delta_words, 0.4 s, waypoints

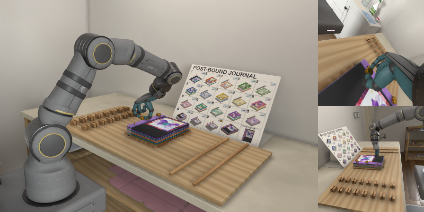R -48 337 975, 1 100 0, -88 1 48, 8, tips 15 24 90, 16 52 92, 6 38 53. Base. Camera 1254, 1 28 96, 100 -5 0

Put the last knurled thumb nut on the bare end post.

R left 24 down 17 away 33 ccw 11 close 8t501507497i501492496m500500500 B500500500
